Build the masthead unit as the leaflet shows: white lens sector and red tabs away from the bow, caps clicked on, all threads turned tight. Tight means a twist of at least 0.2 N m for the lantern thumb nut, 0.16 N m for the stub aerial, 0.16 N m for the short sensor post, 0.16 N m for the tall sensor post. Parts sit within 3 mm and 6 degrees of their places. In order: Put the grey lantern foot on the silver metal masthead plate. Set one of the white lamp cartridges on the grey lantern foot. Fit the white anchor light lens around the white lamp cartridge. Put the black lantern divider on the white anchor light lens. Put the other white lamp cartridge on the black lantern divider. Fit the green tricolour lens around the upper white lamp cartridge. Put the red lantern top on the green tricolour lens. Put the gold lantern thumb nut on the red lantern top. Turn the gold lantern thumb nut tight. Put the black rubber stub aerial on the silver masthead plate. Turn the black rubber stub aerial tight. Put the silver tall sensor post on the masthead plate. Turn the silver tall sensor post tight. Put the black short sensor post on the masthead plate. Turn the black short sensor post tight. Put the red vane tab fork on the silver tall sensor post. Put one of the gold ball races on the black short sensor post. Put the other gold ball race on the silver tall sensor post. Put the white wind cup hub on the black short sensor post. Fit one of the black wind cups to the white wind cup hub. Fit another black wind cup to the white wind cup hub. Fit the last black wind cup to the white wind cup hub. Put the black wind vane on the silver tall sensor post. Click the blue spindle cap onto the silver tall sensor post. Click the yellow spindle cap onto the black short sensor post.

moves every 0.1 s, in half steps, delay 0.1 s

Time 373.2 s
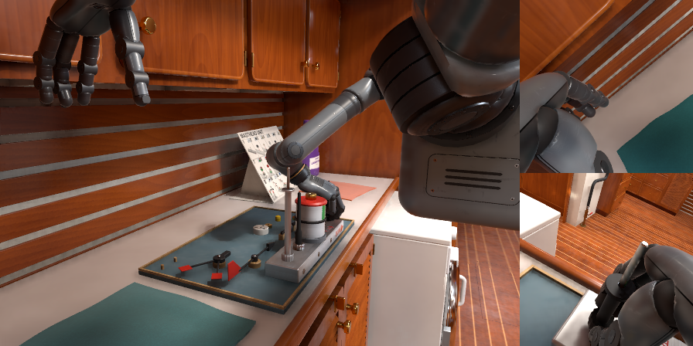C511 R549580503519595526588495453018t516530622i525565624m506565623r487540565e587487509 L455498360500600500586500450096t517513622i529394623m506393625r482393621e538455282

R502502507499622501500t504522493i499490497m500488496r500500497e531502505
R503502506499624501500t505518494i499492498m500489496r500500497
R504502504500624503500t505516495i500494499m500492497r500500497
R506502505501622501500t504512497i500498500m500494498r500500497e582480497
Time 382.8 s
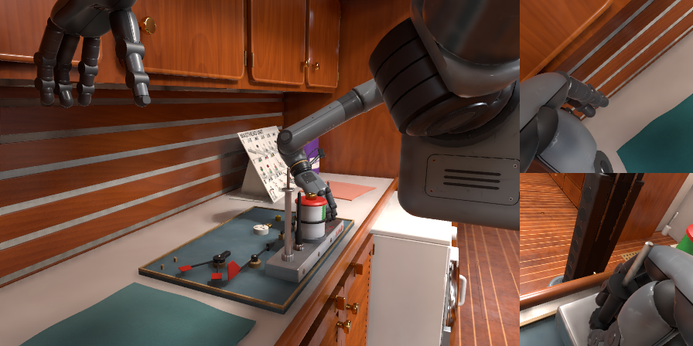C511 R549581503531595505531495405025t516526623i525567624m506567624r487540561e596488510 L455498361500600500586500450096t517513622i529394623m506393625r482393621e538455282

R501500493501378499500t501499500r500500504
R503500494501378499500i500498500m500498501r500500504
R505500494501378499500t501504500m500499500e493492499
R505498494501394499500t502517496i499492498m500493497r500500499e503488500
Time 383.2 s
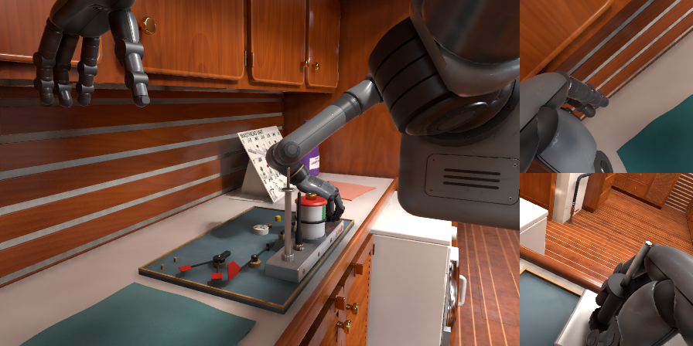C511 R549581503515595527594495465026t517525623i525567625m506567625r487540566e588489510 L455498361500600500586500450096t517513622i529394623m506393625r482393621e538455282

R501498496501478501500t500503501i500499500m500499500r500500501e503496500
R499502501501568501500t500508498i500495499m500496499r500500499
R496502504499612501500t501516495i499492498m500494498r500500497
R496502504499620501500t502516495i499493498r500500497e511504502
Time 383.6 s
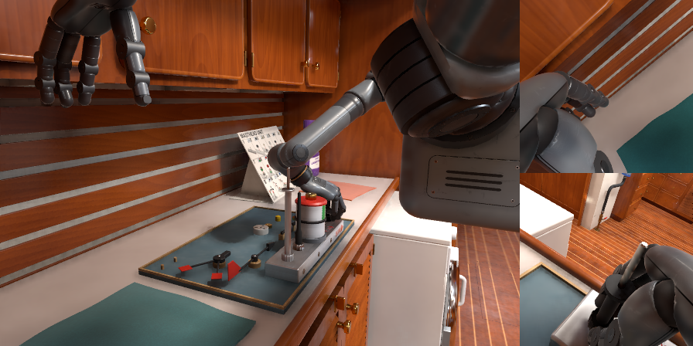C511 R549581503516595528593495463019t516529623i525564624m506565624r487540565e588488509 L455498360500600500586501450096t517513622i529394623m506393625r482393621e538455282

R499502504499622501500t502513496m500493498r500500497
R500502506500620503500t502510498i500494499m500494499r500500497e538492503
R503502506500622503500t502508498i500496499m500495499
R503502506500620503500t502508498m500496499r500500497
